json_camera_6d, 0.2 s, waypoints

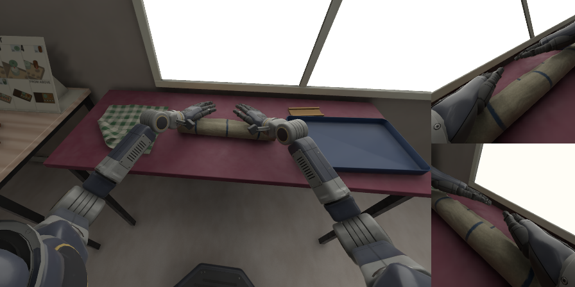R 109 -58 722, -36 39 85, -19 -92 34, 30, tips 56 104 74, 27 143 97, 4 153 102, -17 145 97, -40 123 85. L -45 -72 735, 41 45 79, -40 87 -29, 28, tips 57 -103 74, 26 -140 101, 5 -153 102, -18 -145 97, -40 -122 85. Base. Camera 1286, 0 -67 -75
{"right": {"position": [0.109, -0.058, 0.722], "rotation": [-0.912, 0.039, -0.409, -0.191, -0.922, 0.337], "gripper": 0.030, "thumb": [0.056, 0.104, 0.074], "index": [0.027, 0.143, 0.097], "middle": [0.004, 0.153, 0.102], "ring": [-0.017, 0.145, 0.097], "little": [-0.040, 0.123, 0.085]}, "left": {"position": [-0.045, -0.072, 0.735], "rotation": [0.819, 0.192, -0.540, -0.396, 0.871, -0.291], "gripper": 0.028, "thumb": [0.057, -0.103, 0.074], "index": [0.026, -0.140, 0.101], "middle": [0.005, -0.153, 0.102], "ring": [-0.018, -0.145, 0.097], "little": [-0.040, -0.122, 0.085]}, "base": [0.000, 0.000, 0.000]}

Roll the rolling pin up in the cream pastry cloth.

{"right": {"position": [0.099, 0.000, 0.657], "rotation": [-0.911, 0.040, -0.410, -0.193, -0.921, 0.339], "gripper": 0.030, "thumb": [0.056, 0.104, 0.074], "index": [0.027, 0.143, 0.097], "middle": [0.005, 0.154, 0.102], "ring": [-0.018, 0.144, 0.098], "little": [-0.040, 0.122, 0.086]}, "left": {"position": [-0.054, -0.015, 0.671], "rotation": [0.819, 0.192, -0.541, -0.397, 0.870, -0.293], "gripper": 0.028, "thumb": [0.056, -0.104, 0.074], "index": [0.026, -0.143, 0.097], "middle": [0.004, -0.153, 0.102], "ring": [-0.018, -0.144, 0.098], "little": [-0.040, -0.122, 0.086]}, "base": [0.001, 0.000, 0.000]}
